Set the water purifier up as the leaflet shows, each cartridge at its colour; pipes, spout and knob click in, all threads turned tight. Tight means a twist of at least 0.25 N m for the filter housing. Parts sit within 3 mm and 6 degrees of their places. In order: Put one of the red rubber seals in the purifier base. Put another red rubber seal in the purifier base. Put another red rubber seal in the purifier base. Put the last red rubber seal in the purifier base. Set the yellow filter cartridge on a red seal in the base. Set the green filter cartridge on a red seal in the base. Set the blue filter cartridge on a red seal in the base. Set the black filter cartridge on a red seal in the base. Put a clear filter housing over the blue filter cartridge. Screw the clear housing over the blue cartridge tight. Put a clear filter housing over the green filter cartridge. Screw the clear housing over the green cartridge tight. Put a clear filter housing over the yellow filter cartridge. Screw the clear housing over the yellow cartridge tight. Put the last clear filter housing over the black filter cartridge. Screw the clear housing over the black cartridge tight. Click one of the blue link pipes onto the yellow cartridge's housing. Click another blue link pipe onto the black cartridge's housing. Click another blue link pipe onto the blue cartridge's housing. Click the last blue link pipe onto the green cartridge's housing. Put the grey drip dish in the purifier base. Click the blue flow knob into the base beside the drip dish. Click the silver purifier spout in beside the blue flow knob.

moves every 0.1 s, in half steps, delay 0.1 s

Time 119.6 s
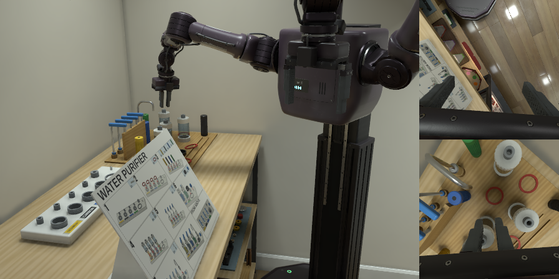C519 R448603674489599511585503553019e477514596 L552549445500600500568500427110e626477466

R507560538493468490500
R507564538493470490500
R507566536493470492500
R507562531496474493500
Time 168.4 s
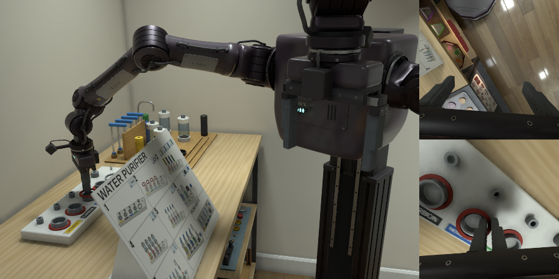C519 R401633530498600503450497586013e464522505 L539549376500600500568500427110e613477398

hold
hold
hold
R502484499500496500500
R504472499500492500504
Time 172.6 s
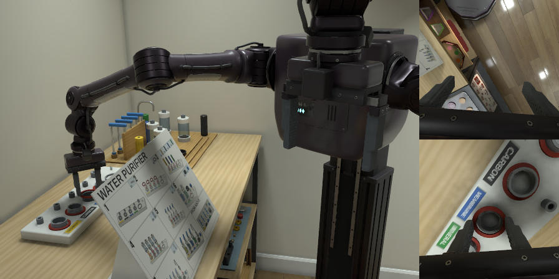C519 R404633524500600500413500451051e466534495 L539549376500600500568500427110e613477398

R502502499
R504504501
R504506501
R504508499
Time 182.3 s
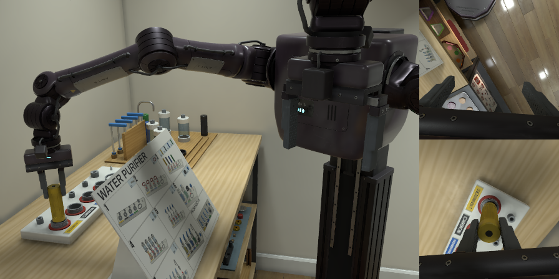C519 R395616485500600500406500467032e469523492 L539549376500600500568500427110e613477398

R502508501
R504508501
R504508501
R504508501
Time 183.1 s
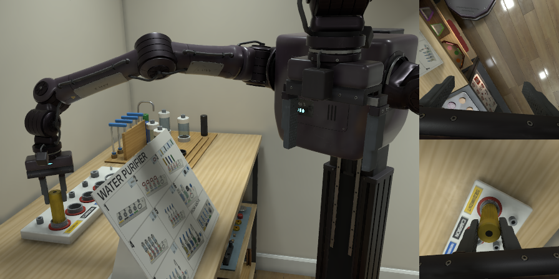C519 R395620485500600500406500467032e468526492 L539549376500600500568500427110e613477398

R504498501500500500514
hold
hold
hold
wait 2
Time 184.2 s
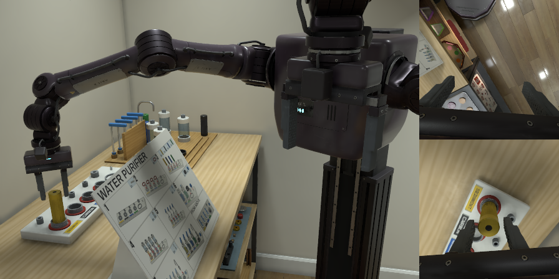C519 R395613486500600500405500468046e469520492 L539549376500600500568500427110e613477398

R509430558496522499500
R509448579495532497500
R508464589495536497500
R507472592494536500500
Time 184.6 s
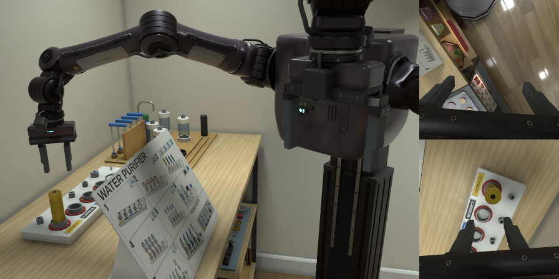C519 R396600497500600497401500483046e470512496 L540549376500600500568500427110e613477398

R507476592494536500500
R508478589496536499500
R508480589496536501500e496478549
R508482589494536502500
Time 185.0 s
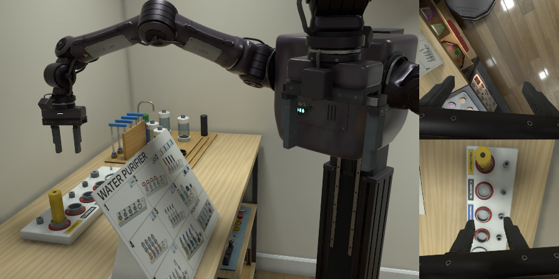C519 R397595520499600492401500515046e469505508 L539549376500600500568500427110e613477398

R508482588494536502500
R506480590496536501500
R506480590497536503500
R506482590495536504500
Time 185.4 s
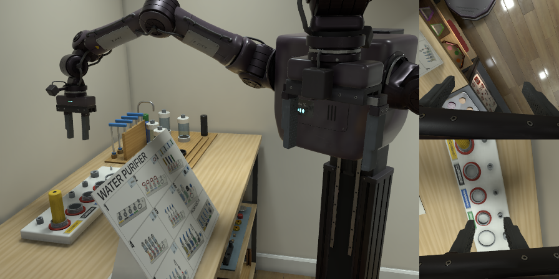C519 R398591539495599489409500542046e469501519 L539549376500600500568500427110e613477398

R506482590495536504500
R506482590497536503500
R506484590497536503500
R506486590495536506500
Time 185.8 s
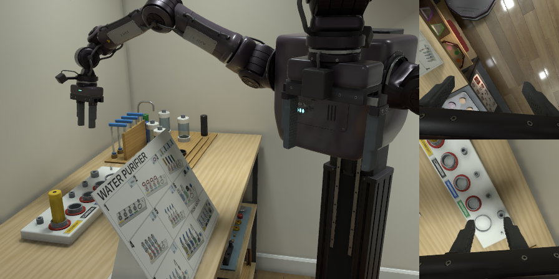C519 R398587559490599487424500565046e470500532 L539549376500600500568500427110e613477398

R506486590495536506500
R507488592497536505500
R505494593497536505500
R504498589497536505500
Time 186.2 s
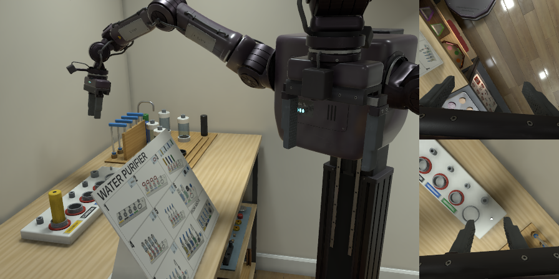C519 R399585577483598488442500581046e472500542 L539549376500600500568500427110e613477398

R505506580499532504500
R505512565499526504500
R504518543499518504500
R504518522501510502500
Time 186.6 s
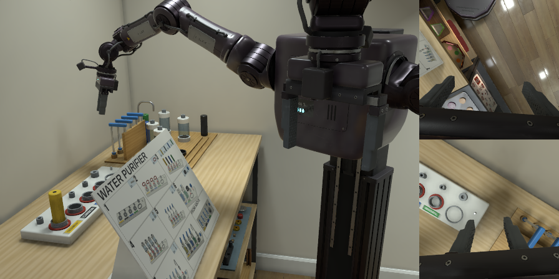C519 R399588596477597491465501594046e474504554 L539549377500600500568500427110e613477398

R504512507
R502502501
hold
hold
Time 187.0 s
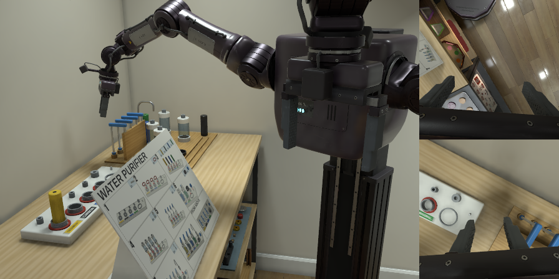C519 R399590598477597492468500595046e474505555 L539549376500600500568500427110e613477398

hold
B495497500
B487491500
B478484500
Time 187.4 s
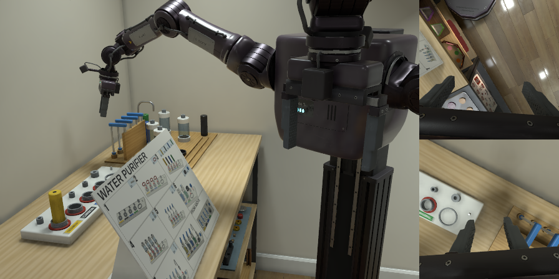C519 R400590599477597492467500595046e475505558 L540549377500600501568500427110e614477401

B469479500
B461474499
B455470499
B451467499
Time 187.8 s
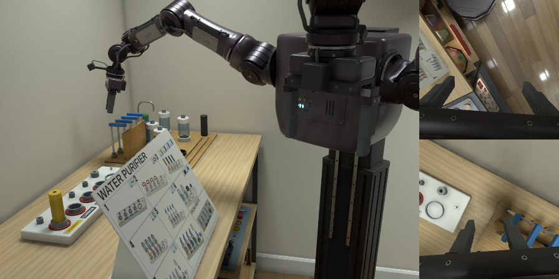C519 R404590617477597492468500595046e479505577 L544549396500600500568500427110e618477421

B448465500
B447463500
B447463499
B449465499
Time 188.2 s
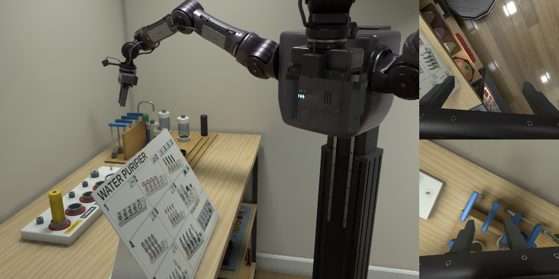C519 R409590641477597492468500595046e484505598 L549549419500600500568500427110e623477441

B452467499
B456470500
B462475500
B470480500
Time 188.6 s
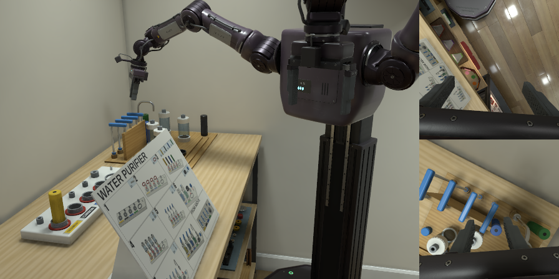C519 R416590670477597492468500595046e491505628 L555549448500600500568500427110e629477471

B479485499
B487491500
hold
hold
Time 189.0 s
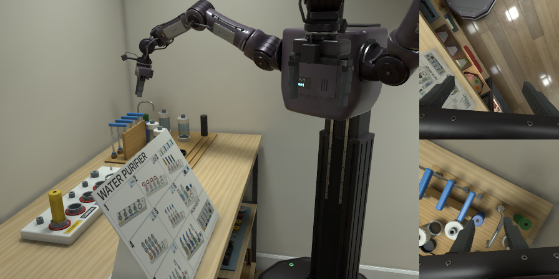C519 R418590680477597492468500595046e492505635 L557549458500600500568500427110e631477479

hold
hold
hold
hold
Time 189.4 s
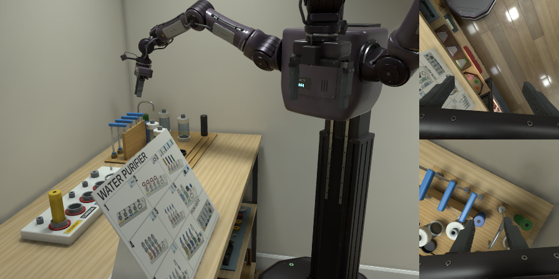C519 R418590678477597492468500595046e492505635 L557549456500600500568500427110e631477478

hold
hold
hold
hold
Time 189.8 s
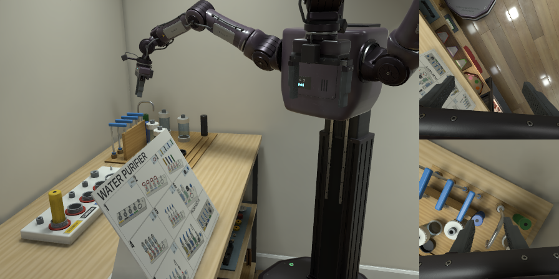C519 R418590679477597492468500595046e492505635 L557549457500600500568500427110e631477479

R503496518501504502500
R506496540499510502500
R507498565497514505500
R506506582498518507500
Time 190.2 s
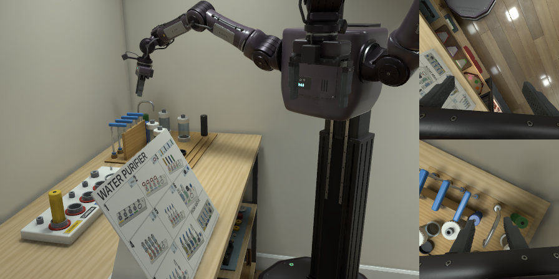C519 R418590683476597493471500596046e493506638 L557549457500600500568500427110e631477479

R505522584500520506500
R504538576500518506500
R504556555499514504500
R504568532501508504500
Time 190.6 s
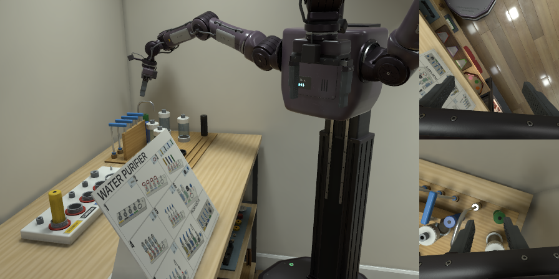C519 R419596702470595495486501599046e498520654 L557549457500600500568500427110e631477479

R502566514
R503556503
R504540499
R506526498
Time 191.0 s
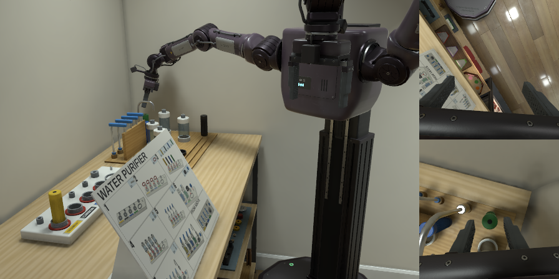C519 R418609705469595496488500599046e497527655 L557549457500600500568500427110e631477478

hold
R504500501
hold
hold
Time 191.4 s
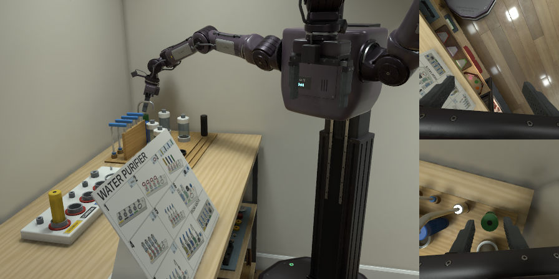C519 R419613705469595496488500599046e497529655 L557549457500600500568500427110e631477479

R502514499
R501530498
R504542499
R504544499
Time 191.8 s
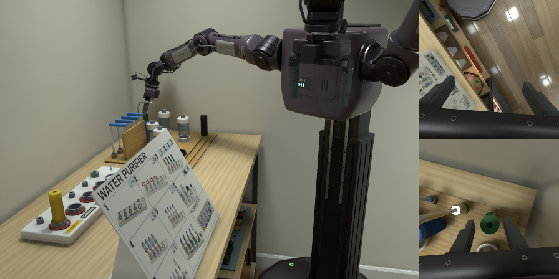C519 R418618705469595496488500599046e497531655 L557549457500600500568500427110e631477479

R504534501
R504520501
R506508498
hold
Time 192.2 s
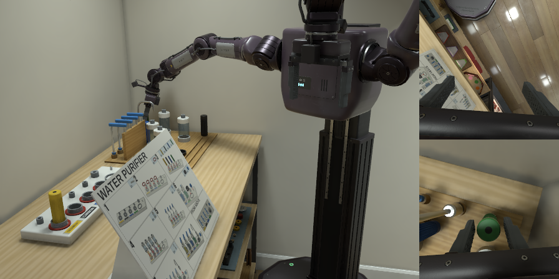C519 R418625705469595496488500599046e498535656 L557549457500600500568500427110e631477479

R504496499
R504496499500500500460
R504496499500502500460
R504496499500500500460
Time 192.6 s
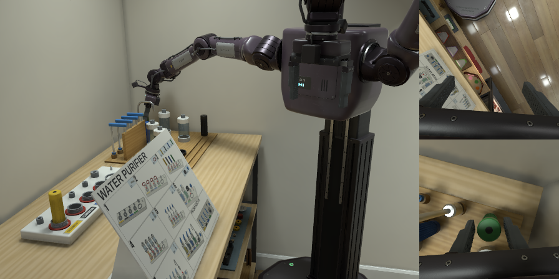C519 R418626705469595496488500599046e497535656 L557549457500600500568500427110e631477479

hold
R506496500500500500464
hold
hold
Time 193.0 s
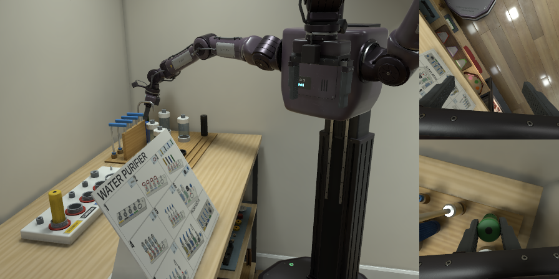C519 R418625705469595497488500599032e498535656 L557549457500600500568500427110e631477479

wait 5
R506496498
hold
hold
R506474498
R506446498
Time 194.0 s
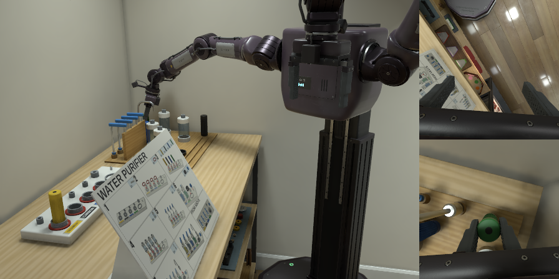C519 R419625705469595496488500599032e497534656 L557549457500600500568500427110e631477479

R503418495
R505400494
R506390492
R505388488
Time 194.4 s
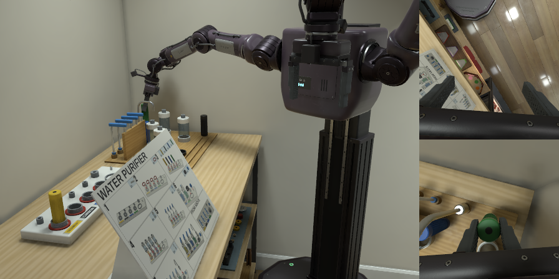C519 R419610705469595497488500599032e497526654 L557549457500600500568500427110e631477479

R503390482
R501392477
R500394466
R501402456500498500500
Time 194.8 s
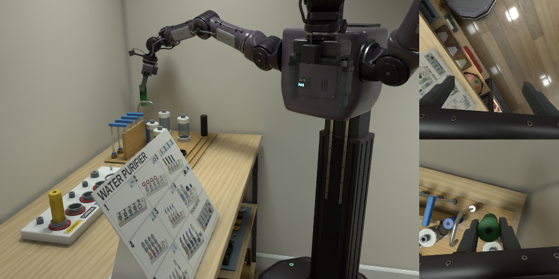C519 R418583700469595497488500599032e499509649 L557549457500600500568500427110e631477479

R501418443
R500438433500498500500
R497466421499496498500
R495492409
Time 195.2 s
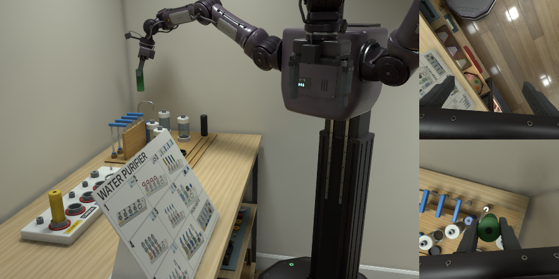C519 R418567687469595497487499599032e498497637 L557549457500600500568500427110e631477479

R495510403498496501500
R496520397
R497524394500498500500e491480415
R499526394500496500500
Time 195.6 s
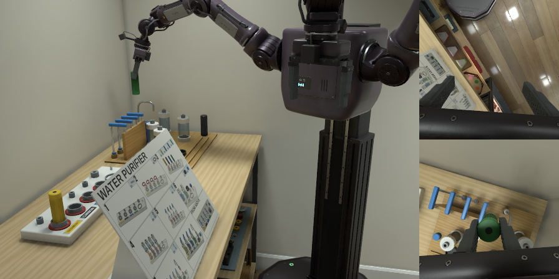C519 R416570665469595495485500599032e496491617 L557549457500600500568500427110e631477479

R498524396
R496524397500496500500
R495526395
R497526394500496500500
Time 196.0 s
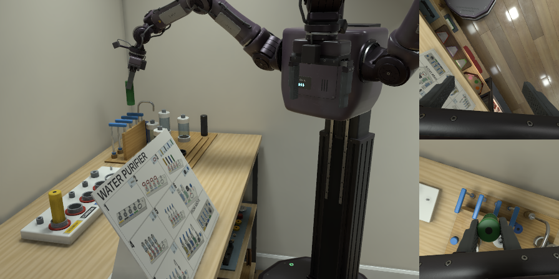C519 R415576645469595495482500598032e495489604 L557549457500600500568500427110e631477479

R497524394
R498524396500498500500
R497524394498496501500
R495524395
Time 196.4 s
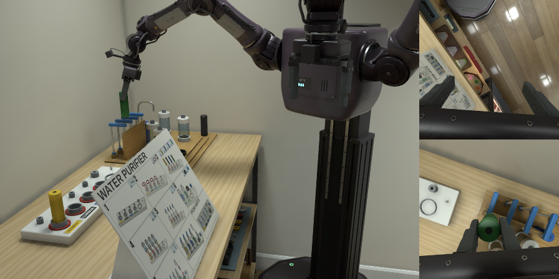C519 R413582621470595494480500598032e497490589 L557549457500600500568500427110e631477479

R496526397500496500500e509512455
R496528397
R496526397500498500500
R496526397500496500500
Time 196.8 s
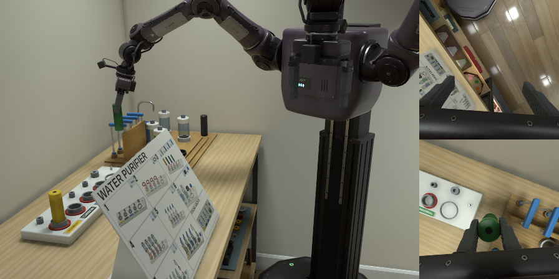C519 R411589595470595493477500597032e500494576 L557549457500600500568500427110e631477479

R498530396
R498532396499496502500
R496532397e500544452
R494532399500498500500e500560446
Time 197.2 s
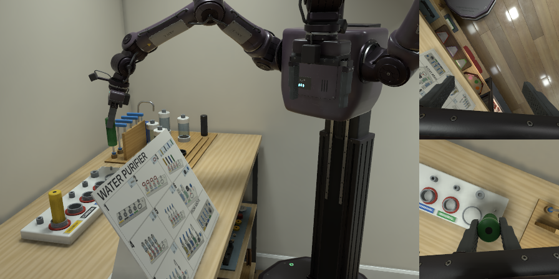C519 R410596575470595492475500597032e501498569 L557549457500600500568500427110e631477479

R497538401500496500500e497568451
R496542405e497566461
R496542420498498501500e494562473
R500540437e492556481
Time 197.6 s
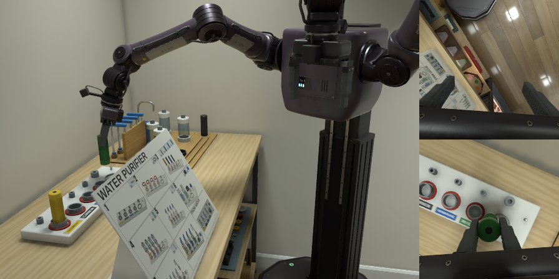C519 R408606550470595492473500596032e501514557 L557549457500600500568500427110e631477479

R500536465500498500500e493546490
R502526485e493532496
R503512497e494518500
R502502501
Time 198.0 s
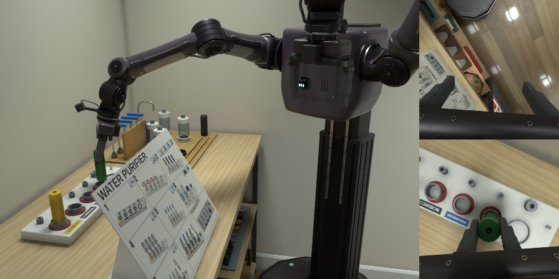C519 R408613543471595492472500596032e500521555 L557549457500600500568500427110e631477479

hold
hold
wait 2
R501498502
R499500504
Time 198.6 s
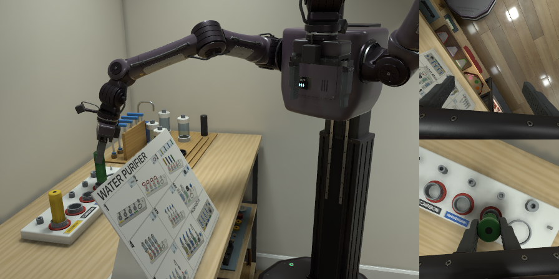C519 R408613543471595491472500596032e500521555 L557549457500600500568500427110e631477479

R501500504
hold
hold
R502500501
R500504500
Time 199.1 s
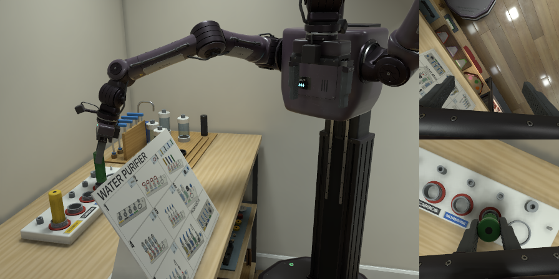C519 R407614543471595491472500596032e499521555 L557549457500600500568500427110e631477479

R500508500
R501510502
R502510501
R502508501
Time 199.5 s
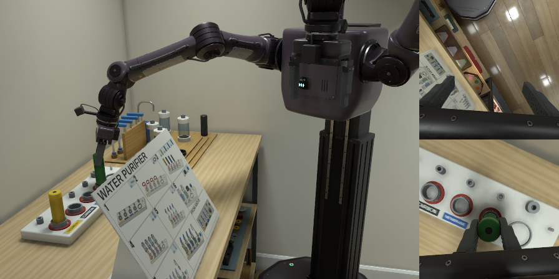C519 R407616543471595492472500596032e499523555 L557549457500600500568500427110e631477479

R502508501
R502508501
R502508501
R502510501
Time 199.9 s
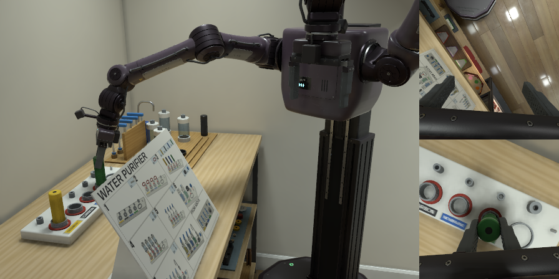C519 R407618543471595491472500596032e498524555 L557549457500600500568500427110e631477479

R502508501
hold
hold
R503498503501500502514
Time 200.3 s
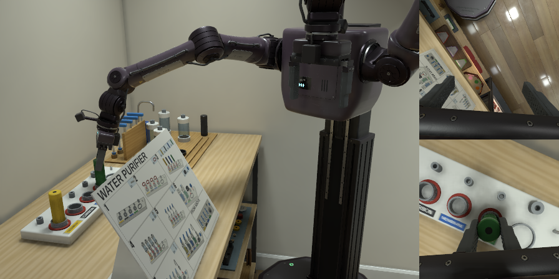C519 R407620543471595491472500596032e498525556 L557549457500600500568500427110e631477479

hold
hold
hold
hold
hold
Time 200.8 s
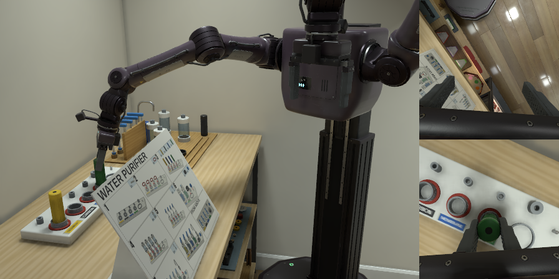C519 R407620543470595492472499596032e498525555 L557549457500600500568500427110e631477479

hold
hold
hold
R502482499
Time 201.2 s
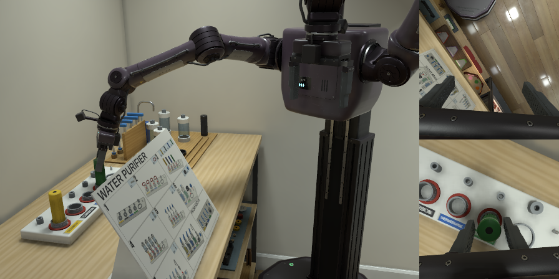C519 R407620543470595492472499596046e498525555 L557549457500600500568500427110e631477479

R502460501
R505438509499502498500
R508424519499506498500
R510430545499518498500
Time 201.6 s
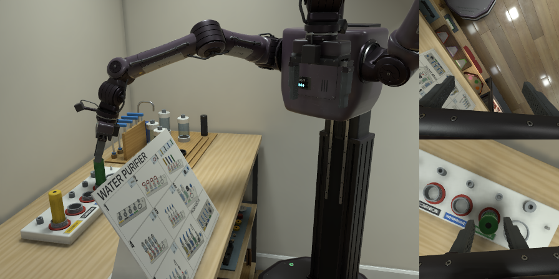C519 R407608545470595492474500597046e500518555 L557549457500600500568500427110e631477479

R512450574501528496500
R512468588502534493500
R514478592502536493500
R515486591500536494500
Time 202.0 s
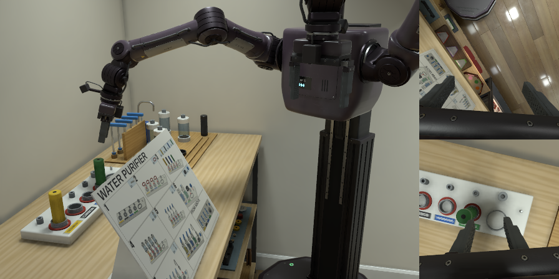C519 R410600563473596500498500600046e501510558 L557549457500600500568500427110e631477479

R515490591500534494500
R515492590500534494500
R515492590498536494500
R515492591498536494500
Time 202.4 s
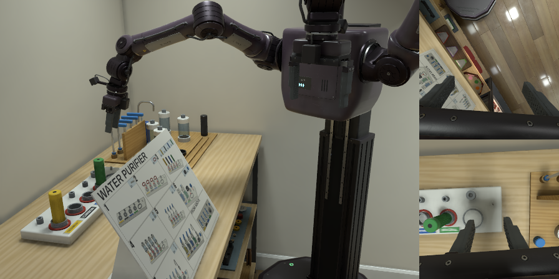C519 R413598583478597505525500597046e499507563 L557549457500600500568500427110e631477479

R515492590498536494500
R517492589498534494500
R517492589498534494500e479486548
R516492587496536495500
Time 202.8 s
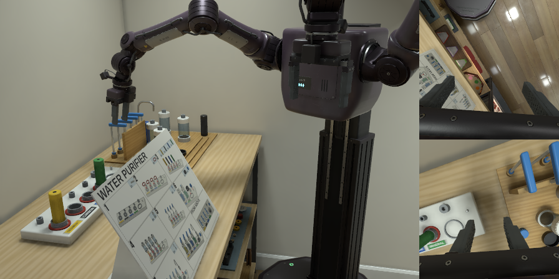C519 R415597600484598508547500588046e496504569 L557549457500600500568500427110e631477479

R516492587496536495500
R514492588496534495500
R514492588496534495500
R516492587496534495500
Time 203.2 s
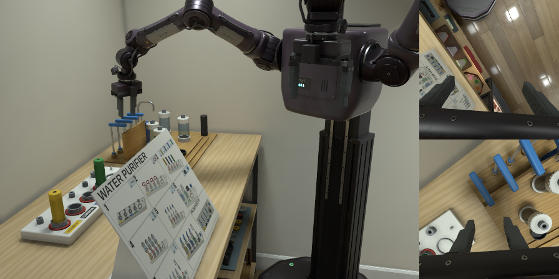C519 R418596620490599509569500572046e492501581 L557549457500600500568500427110e631477479

R516492587497536497500
R516492587497536497500
R516492585495534497500
R516492585495534497500
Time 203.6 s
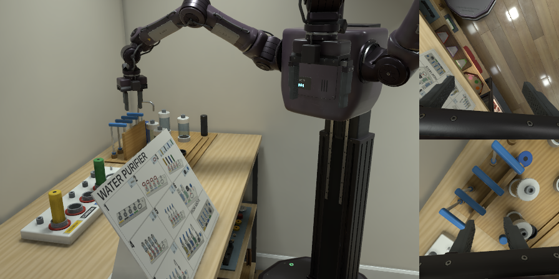C519 R421594641496600507588500548046e488500599 L557549457500600500568500427110e631477479

R516494585495536497500
R516502585494536500500
R516510585494534500500
R514528579496532499500
